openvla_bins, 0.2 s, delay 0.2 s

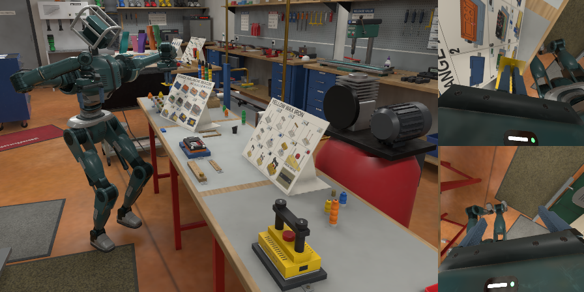R -606 -206 1649, 1 93 36, -51 31 -80, 110. L -315 -395 2132, 1 93 36, -87 18 -45, 7. Base. Camera 622, -1 -93 -36

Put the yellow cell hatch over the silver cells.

128 128 128 128 128 128 255 128 128 128 128 128 128 1 172 100 124
